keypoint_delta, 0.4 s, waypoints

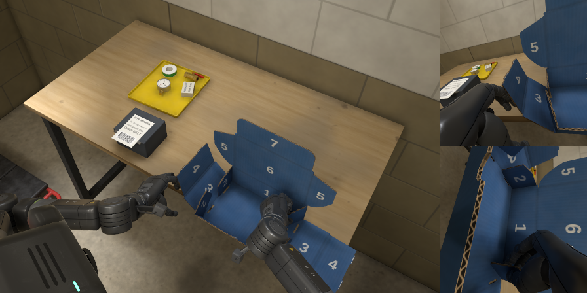R 179 968 559, 62 75 23, -33 -2 94, 0, tips 11 38 124, 25 49 124, 5 50 123, -10 43 56, -22 42 51. L -117 946 604, 46 87 17, -13 25 -96, 60, tips 15 -10 124, 24 -84 125, 6 -84 125, -10 -41 66, -22 -39 59. Base. Camera 1870, 0 77 64, 100 0 0

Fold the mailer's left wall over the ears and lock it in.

R503513500499502496499503496t509535482i495486494m500487493r500500500l501499501 L573486447465513564448484554t500500500i500501500m500500500r500501499l501501499 B500500500
